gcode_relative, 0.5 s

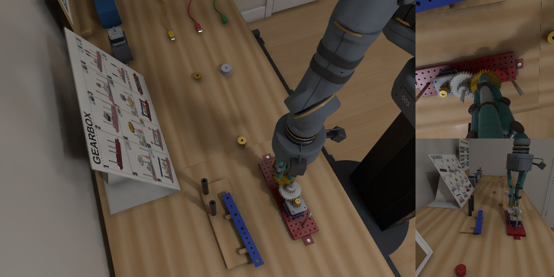R 410 -21 84, 0 0 -100, 55 -84 0, 16. Base. Camera 666 251 868, -12 -48 -87, -95 32 -5

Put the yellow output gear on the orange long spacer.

G91 G1 X-0.8 Y0.4 Z0.3 A0.0 B0.0 C0.0 S27.0
